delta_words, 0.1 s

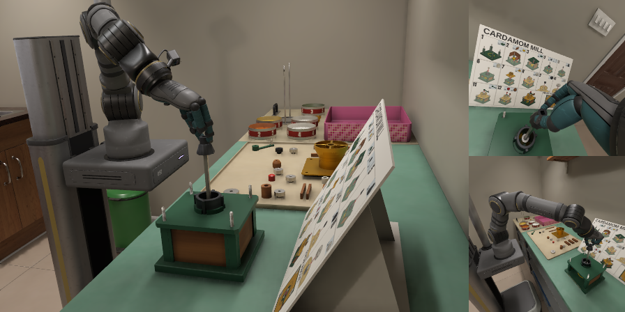R -62 169 692, 31 93 18, 63 -6 -77, 6, tips 14 24 104, 13 49 106, 6 38 53. Base. Camera 1203, -2 29 96, 100 6 0

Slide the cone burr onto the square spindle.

R down 6 close 6t501510497i501490497m500500501 B500500500
